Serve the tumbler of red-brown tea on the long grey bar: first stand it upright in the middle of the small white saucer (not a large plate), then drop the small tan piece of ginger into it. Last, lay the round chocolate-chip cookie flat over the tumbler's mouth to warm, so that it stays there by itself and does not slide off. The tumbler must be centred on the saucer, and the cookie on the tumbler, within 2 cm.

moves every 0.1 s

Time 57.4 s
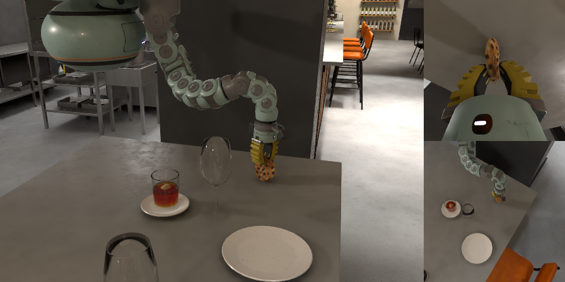C522 R539627532500600500422500437019e499579541

R498502499
R499501500500500500489
hold
R500500500
hold
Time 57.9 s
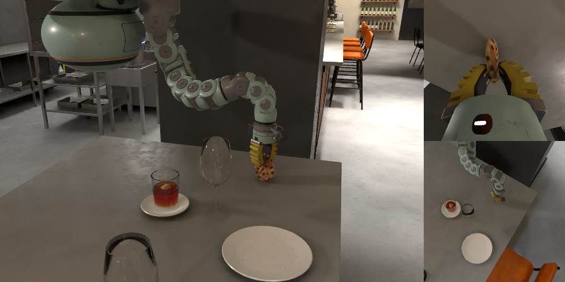C522 R538628532500600500422500437013e499579541

hold
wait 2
R500500500500500500497
R500500500500500500506
hold
hold
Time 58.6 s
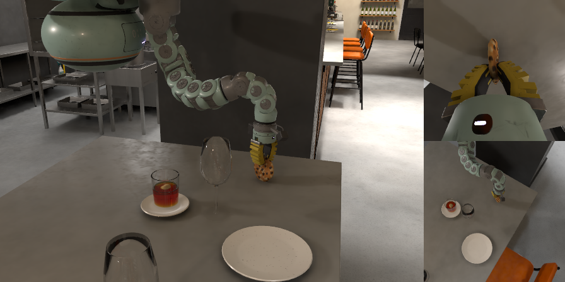C522 R538627532500600500422500437009e499579541

hold
R500501500500500500509
hold
R500500500500500500506
hold
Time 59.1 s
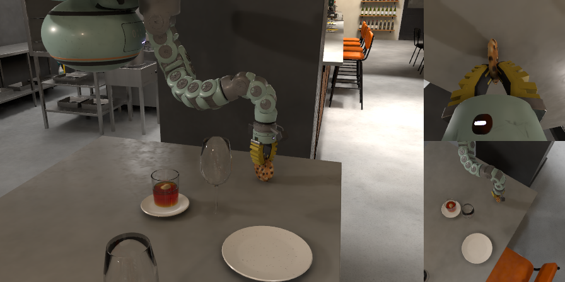C522 R538627532500600500422500437010e499579541

hold
hold
hold
hold
hold
R499492500500502499500
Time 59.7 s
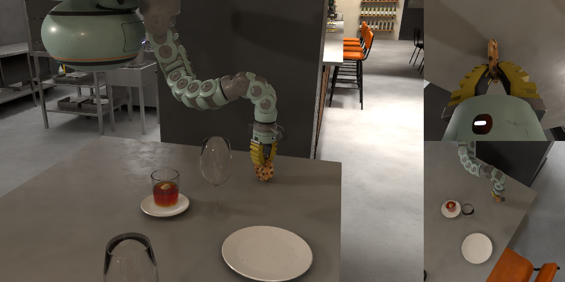C522 R538627532500600500422500437009e499579541

R498484500501504499500
R494484498502508498500e489489489
R491489498504512497500e485492489
R488493497504516496500
R488494497505518495500
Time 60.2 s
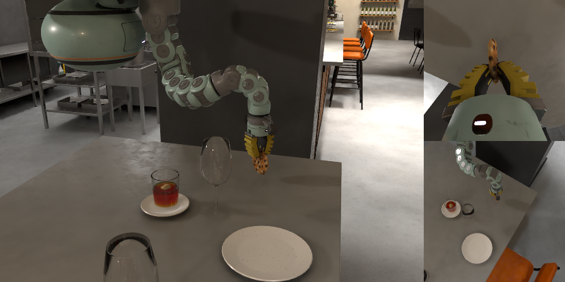C522 R535621531505600503413506452009e493575537

R487495497505518495500
R488494497505518495500
R488494496506518496500
R488495496506518496500
R487495496506518496500
